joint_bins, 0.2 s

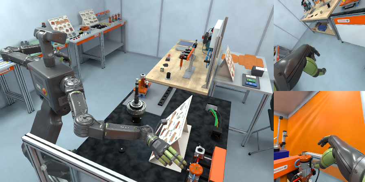R joints 95 119 -104 75 -15 -67 139, 61 -938 1175, 5 -93 -35, -58 -31 75, 68, tips 17 4 124, 24 88 125, 6 88 125, -10 40 66, -22 39 60. L joints 81 113 -74 134 89 -57 14, 314 395 1068, 0 0 -100, -99 17 0, 34, tips 15 -13 124, 15 -80 125, 6 -43 74, -10 -40 66, -21 -39 60. Torso joints 465. Base. Camera -442 -1135 1834, 63 56 -54, 68 -73 3

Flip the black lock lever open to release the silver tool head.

128 141 155 132 173 164 102 185 126 130 128 128 128 128 128 128 128 128 128 128 128 128 128 128 128 128 128 128 128 129 90 128 128 128 128 128 128 128 128 128 128 128 128 128 128 128 128 128 128 128
